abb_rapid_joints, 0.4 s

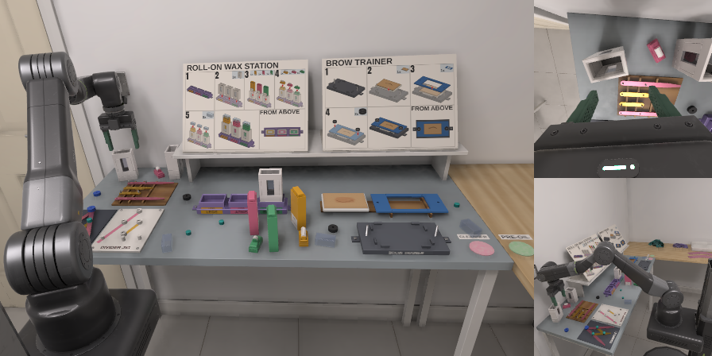R joints -19 59 40 0 81 11, 733 162 1001, -1 -1 -100, 14 -99 1, 82. Torso joints 485. Base. Camera -442 -462 1504, 87 8 -48, 7 -100 -5
MoveAbsJ [-19.0,58.7,40.4,-0.3,81.4,10.9], vmax, fine, tool0;
g_MoveTo 81.6;
Set_torso [485.3];
Set_base [0.0,0.0,0.0];

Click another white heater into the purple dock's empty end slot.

MoveAbsJ [-20.4,65.6,26.8,0.0,87.7,5.1], vmax, fine, tool0;
